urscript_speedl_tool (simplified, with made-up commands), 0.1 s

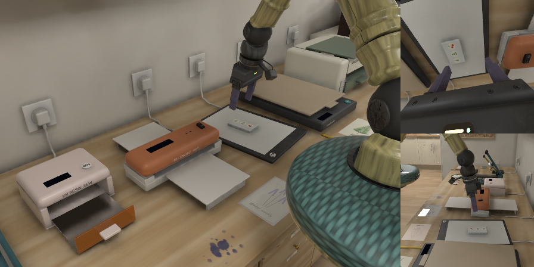R 123 455 987, -14 98 12, -63 0 -78, 78. Camera 581, -1 50 87, 100 1 0

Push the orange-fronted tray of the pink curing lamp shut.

speedl(in_tool([0.033, 0.227, -0.031, 0.00, 0.01, 0.14]), a=5)
rq_move(164)
